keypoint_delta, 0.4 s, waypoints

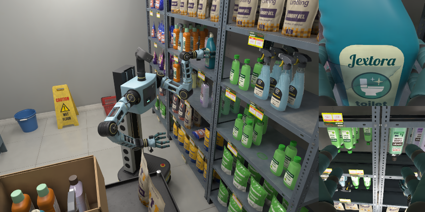R 11 961 1313, 98 0 22, -22 0 98, 89, tips 18 -53 131, 19 52 131, -19 53 131, -19 -53 131. L 383 440 1708, 95 -1 31, 31 0 -95, 101, tips 19 58 132, 19 -59 133, -19 -58 133, -19 57 133. Camera 1772, -2 46 89, 100 4 0

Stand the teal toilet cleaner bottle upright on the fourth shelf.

R500500500t500501500i500500500m500500500r500500500 L500502500502500496499501505t500502500i500498500m500499500r500502500
